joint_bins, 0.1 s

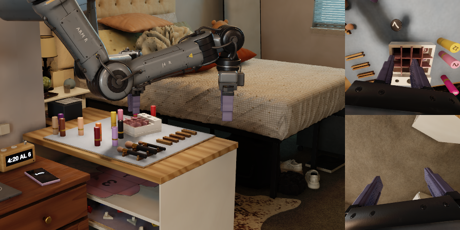R joints 24 -9 -33 83 18 -109 17, 500 7 1078, 0 0 -100, 0 100 0, 94. L joints 1 2 73 88 10 -92 -52, 155 626 915, 1 -4 -100, -50 87 -4, 37. Torso joints 731. Base. Camera 423 -1424 1460, -5 96 -27, 100 5 0

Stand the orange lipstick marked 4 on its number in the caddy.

128 128 128 128 128 128 128 255 140 117 159 140 110 129 97 100 128 128 128 128
